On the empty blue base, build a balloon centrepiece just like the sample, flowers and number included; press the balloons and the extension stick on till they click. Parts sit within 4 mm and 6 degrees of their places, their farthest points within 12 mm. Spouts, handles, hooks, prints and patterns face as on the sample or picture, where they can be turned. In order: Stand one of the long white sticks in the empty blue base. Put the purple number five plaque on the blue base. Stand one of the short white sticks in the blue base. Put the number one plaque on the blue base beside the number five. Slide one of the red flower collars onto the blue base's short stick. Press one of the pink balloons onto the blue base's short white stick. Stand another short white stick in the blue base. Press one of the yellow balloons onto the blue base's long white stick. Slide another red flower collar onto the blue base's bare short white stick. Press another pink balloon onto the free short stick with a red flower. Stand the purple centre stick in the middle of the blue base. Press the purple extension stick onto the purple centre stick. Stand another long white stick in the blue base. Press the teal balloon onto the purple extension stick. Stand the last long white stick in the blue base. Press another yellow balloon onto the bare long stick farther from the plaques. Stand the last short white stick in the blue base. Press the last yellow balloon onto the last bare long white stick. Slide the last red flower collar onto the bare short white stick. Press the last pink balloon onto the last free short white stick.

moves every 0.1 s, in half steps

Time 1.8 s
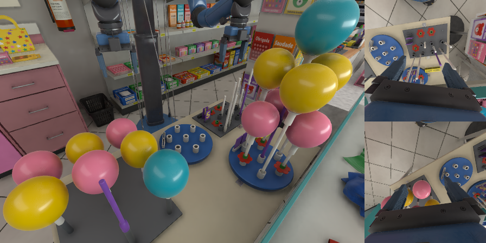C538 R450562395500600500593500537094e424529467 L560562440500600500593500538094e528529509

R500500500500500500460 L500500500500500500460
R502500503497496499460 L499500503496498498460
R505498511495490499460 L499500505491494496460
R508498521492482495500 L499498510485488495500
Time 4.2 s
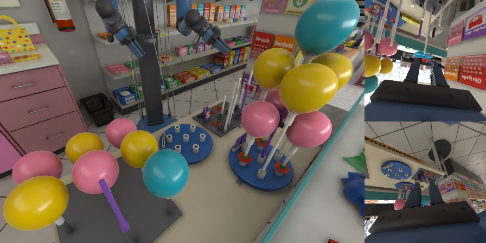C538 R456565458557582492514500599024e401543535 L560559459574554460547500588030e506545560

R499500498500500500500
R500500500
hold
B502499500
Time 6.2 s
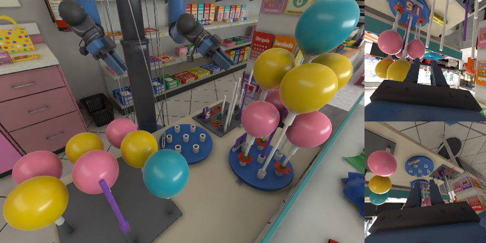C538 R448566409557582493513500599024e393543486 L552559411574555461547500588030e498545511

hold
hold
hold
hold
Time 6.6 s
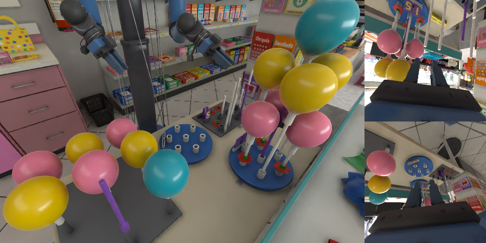C538 R448565410557582492513500599024e393543487 L552559412574554461547500588030e498545512

hold
R500504500 L500504500
R499514503e500514500 L499514503e500514500
R499524503e500530500 L499524503e500528500
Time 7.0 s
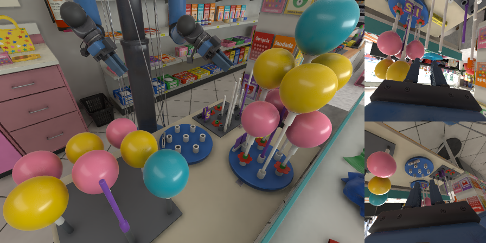C538 R447568409557582493513500599024e392544487 L552562411574555461547500588030e497546512

R501532502e501538497 L501534502e500538500
R502542499e500540500 L502542499e500540500
R501552497e499540503 L499552498e499540503
R499546498e499540503 L499546498e501540502
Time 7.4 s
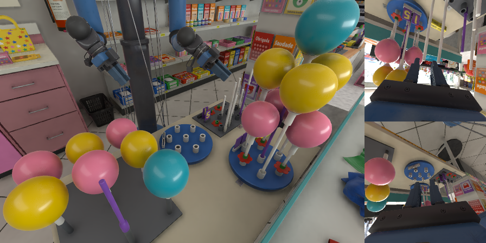C538 R448578409557582493513500599024e392553487 L552572411574555461547500588030e497555512

R498542501e501540502 L500542500e500540500
R499540503e500540500 L501540502e500540500
R500536500e500540500 L499536503e500540500
R500538500e500540500 L500536500e500540500
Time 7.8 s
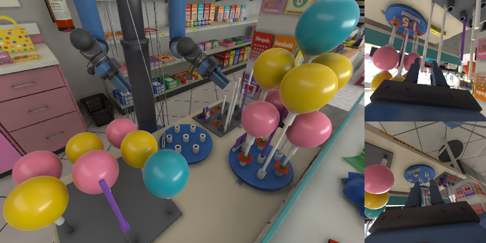C538 R448587409557582492513500599024e392562487 L552581411574554461547500588030e497564512

R500540500e500540500 L500542500e500540500
R500538500e500540500 L500540500e500540500
R500538500e500540500 L500538500e500540500
R500540500e500540500 L500538500e500540500
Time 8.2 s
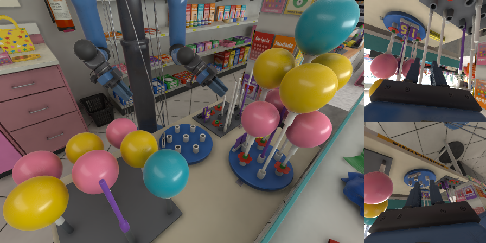C538 R448595409557582492513500599024e392571487 L552589411574555461547500588030e497573512

R500540500e500540500 L500540500e500540500
R500538500e500540500 L500538500e500540500
R500538500e500540500 L500538500e500540500
R500540500e500540500 L500540500e500540500
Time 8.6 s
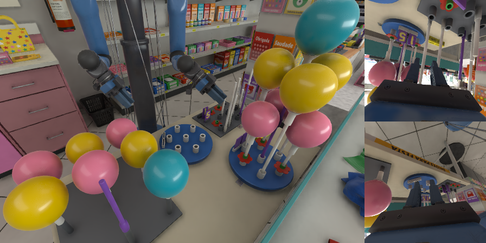C538 R448605409557582492513500599024e392580487 L552599411574555461547500588030e497582512

R500540500e500540500 L500540500e500540500
R500538500e500540500 L500538500e500540500
R500534500e501540497 L500534500e500540500
R500528500e501540497 L500528500e501540497
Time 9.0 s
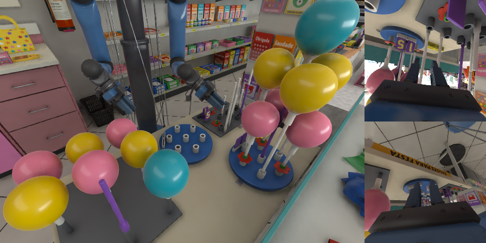C538 R448613409557582492513500599024e392589487 L552607411574555461547500588030e497591512

R500518500e501532497 L500520500e501530497
R500508500
hold
hold
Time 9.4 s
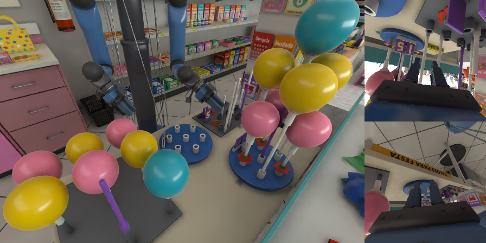C538 R448615409557582492513500599024e393593486 L552609411574555461547500588030e498595511

hold
hold
L512508493
L524518485
L532522480
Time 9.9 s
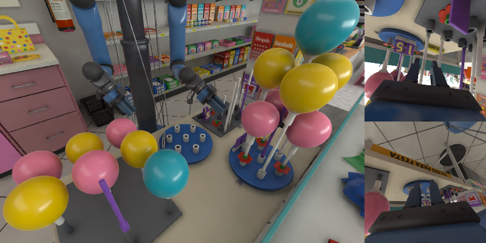C538 R448615409557582492513500599024e392593486 L555611410574555461547500588030e498595510

L534522479
L529518482
L520514488
L510508494
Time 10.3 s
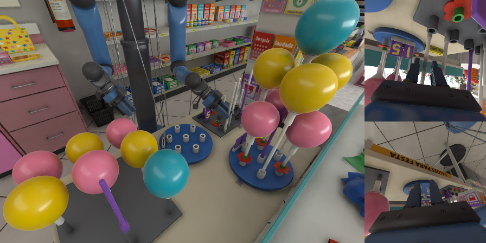C538 R448615409557582492513500599024e392593486 L561615406574555461547500588030e499595506

hold
hold
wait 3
L498500501
hold
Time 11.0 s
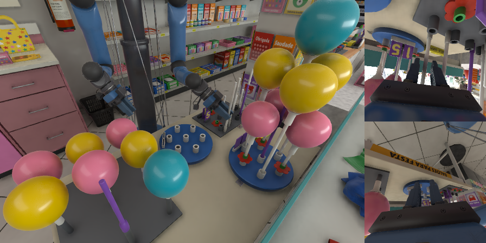C538 R448615409557582492513500599024e392593486 L561615406574555461547500588030e499595505

hold
hold
L500500500500500500470
hold
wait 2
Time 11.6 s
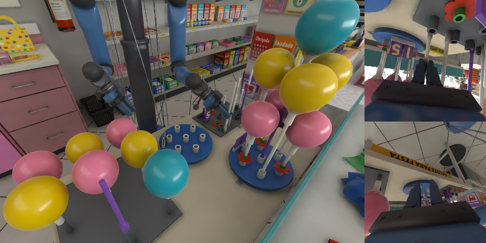C538 R448615409557582492513500599024e392593486 L561615406574555461547500588009e499595505

hold
hold
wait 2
L500484500
L500466500
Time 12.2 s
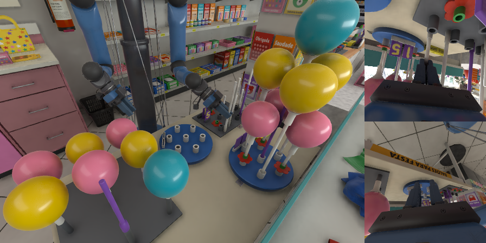C538 R448615409557582492513500599024e392593486 L561614406574555461547500588008e499595505

L499454498
L491450494
L470458474
L450470453
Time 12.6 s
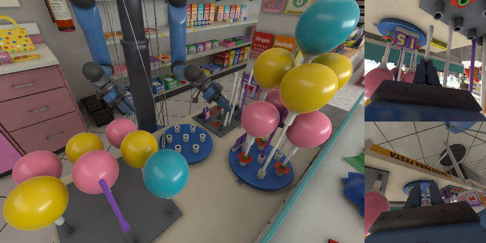C538 R448615409557582492513500599024e392593486 L560605404574555461547500588008e499595501

L439480441502498499500
L433486436
L430490435
L430494435
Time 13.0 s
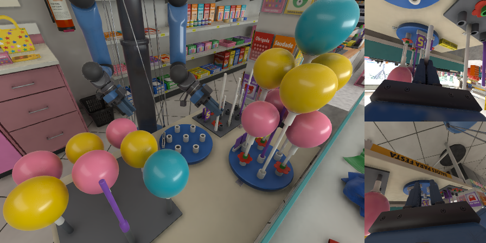C538 R448615409557582492513500599024e392593486 L544600389575554462546499589008e498593488

L430498435498500501500
L432504438
L437508447500500500500
L447510455
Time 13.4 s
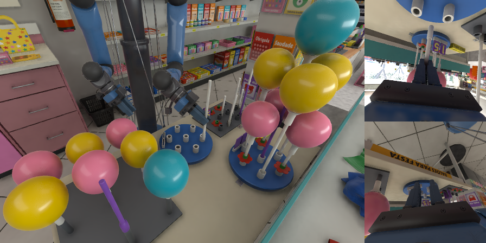C538 R448615409557582492513500599024e392593486 L529601375575554462545500589008e494589475

L460510466
L472508477
L487504489
hold
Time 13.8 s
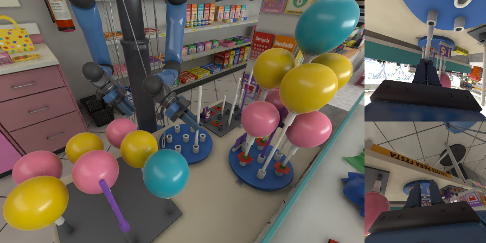C538 R448615409557582492513500599024e392593486 L522603369575554462546500589008e491586469

L498500501
hold
L500500500
L502504499
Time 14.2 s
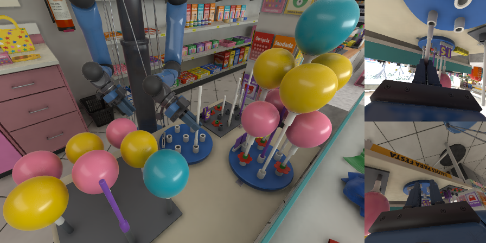C538 R448615409557582492513500599024e392593486 L522603369575554462546500589008e491586469

L502510499499498503500
L500514500
L500516500500500500500
L501524502
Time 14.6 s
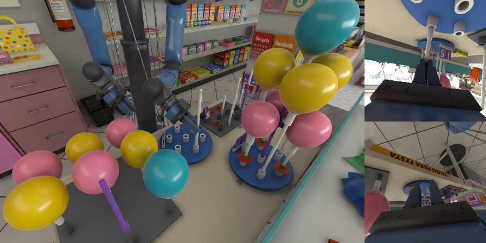C538 R448615409557582492513500599024e392593486 L522606369575554462545500589008e491586469

L498534501
L500540500
L503540501505500504500
L503532501
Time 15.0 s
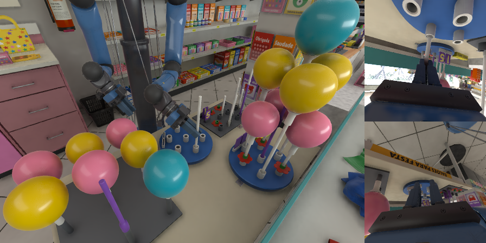C538 R447615410557582492513500599024e392593486 L523612369575554462545500589008e492586470

hold
L501514502
L500506500501500502500
hold
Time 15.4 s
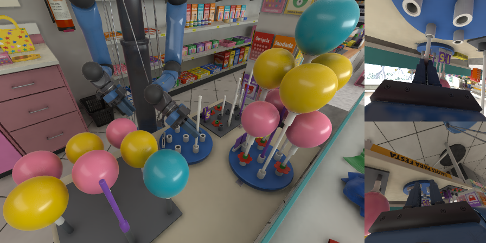C538 R448615410557582492513500599024e392593486 L522612369575554462545500589008e492586470

hold
hold
L500500500500500500500
hold
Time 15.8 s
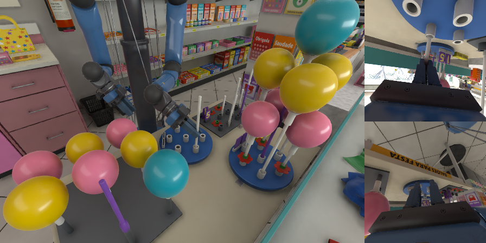C538 R448615409557582492513500599024e392593486 L522612369575554462545500589008e492586470

hold
hold
L500500500500500500522
hold
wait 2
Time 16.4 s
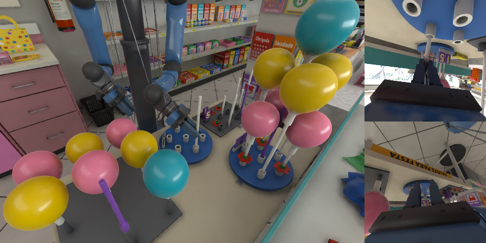C538 R448615409557582492513500599024e392593486 L522612369575554462545500589018e492586470

hold
hold
hold
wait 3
L500498500501500502500
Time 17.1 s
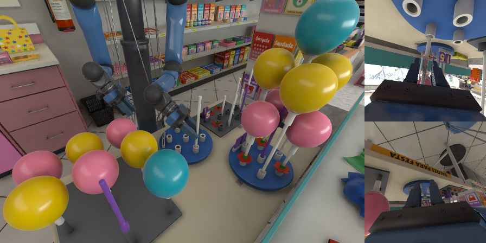C538 R448615409557582492513500599024e392593486 L522612369575554462545500589030e492586470

hold
L499500498
hold
L500500500
hold
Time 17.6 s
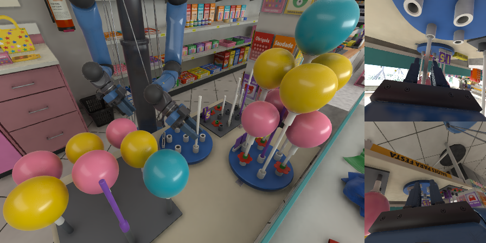C538 R448615409557582492513500599024e392593486 L522612369575555463545500589030e492586470

L489498509
L475494517
L467488530
L468486543500498500500
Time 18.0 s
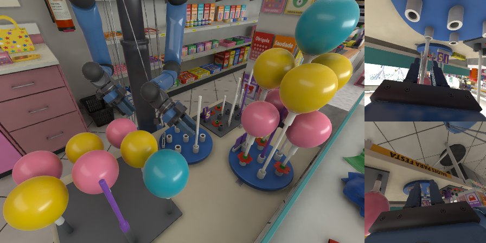C538 R448615409557582492513500599024e392593486 L519611372575555462545500589030e490587473

L490492565500494500500
L522498585500492500500
L539502595501490502500
R503498501 L548504597501490502500
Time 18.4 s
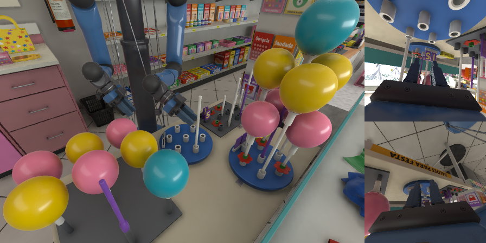C538 R448615409557582492513500599024e392593486 L520610390576556467540500592030e493592487

R519500505500496500500 L549506596500490500500
R540500508501490502500 L548506597500488500500
R565502510499482503500 L547504596500488500500
R584502512499476503500 L547504596500488500500
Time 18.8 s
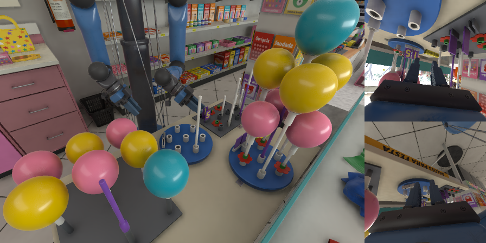C538 R456615411556583497505500600024e392594481 L530611412578556472533500594030e498595505

R596502516501474502500 L547506596502490499500
R604502516501474502500 L548506597502490499500
R605502515499472503500 L547504596501488502500
R605500515499470503500 L547504596501488502500
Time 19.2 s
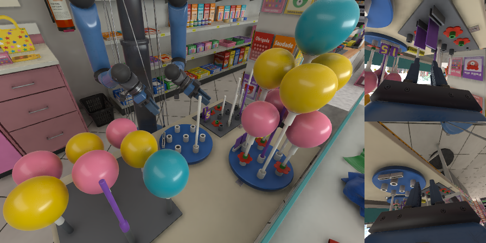C538 R479616415554584508485500599024e399595467 L541612434580557479525500597030e499593525

R604500516499472503500 L547504596500490500500
R604502516498472501500 L546504594500490500500
R604502514500472500500 L542504589500490500500
R604500514501472502500 L538504582500490500500
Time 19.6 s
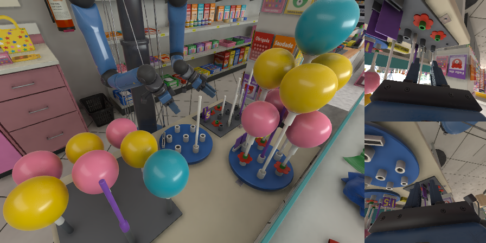C538 R502617419549585519464500593024e414593454 L551613455580558485518500598030e494588543

R604500514499472503500 L531502566500492500500
R604502514498472501500 L522500548
R597502513498472501500 L511500526502498499500
R587502512498476501500
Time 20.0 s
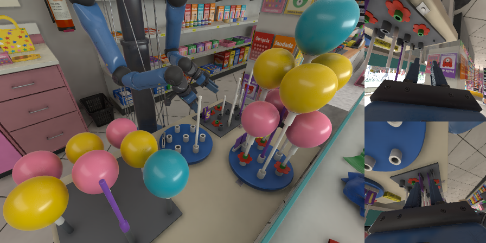C538 R525617422542586529444500583024e434585446 L556613466581558488514500599030e486584550

R571502508498482501500
R551502507498486501500 L500502500
R527500502 L500500500
hold
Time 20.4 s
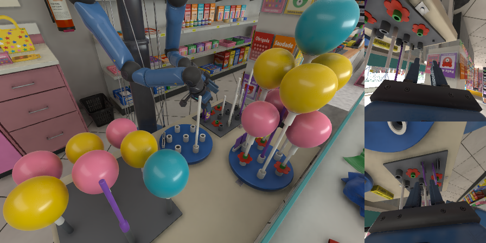C538 R537618424538587532436500576024e445578442 L556613466581557489514500599030e486584550

hold
hold
R509520506500498500500
R517538513
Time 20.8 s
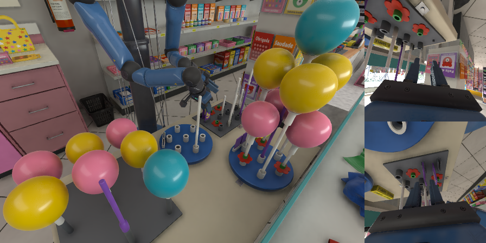C538 R538620425538587532435500576024e445578443 L556613466581557489514500599030e486584550

R517538516
R513532513
R507518507
hold
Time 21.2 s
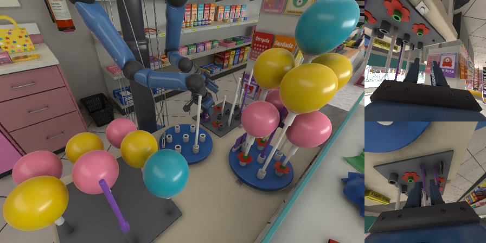C538 R541627427538587533435500576024e447577443 L556613466581557489514500599030e486584550

hold
R500500500500500500476
hold
hold
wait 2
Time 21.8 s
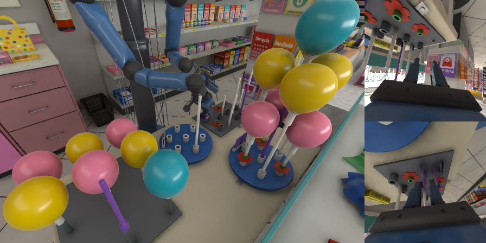C538 R541627427538587533435500576024e447577443 L556613466581557489514500599030e486584550

hold
hold
hold
hold
hold
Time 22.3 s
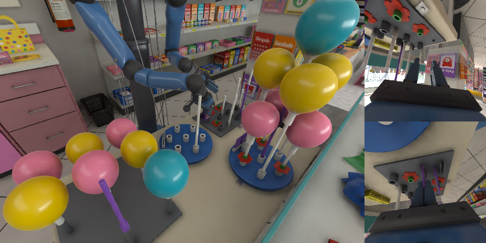C538 R541627427538587533435500576006e447577443 L556613466581557489514500599030e486584550

R498482501 L502492485499506503500
R497464499500502500500 L506482468500514504500
R489458493500512500500 L509472453500522504500
R477462486500522500500 L509466438501528506500
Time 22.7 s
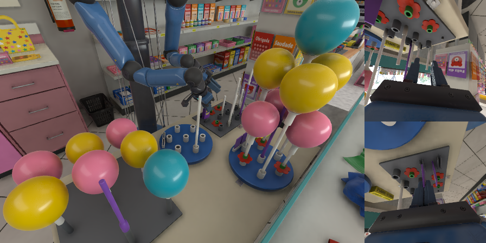C538 R539619426540587530440500580006e445578444 L557609458577560479527500596030e485586546

R471472480498530501500 L509462431502532508500
R468482478499534503500 L512460427502534508500
R465490477499536503500 L512460427504536507500
R465494477499536503500 L512462432504536507500
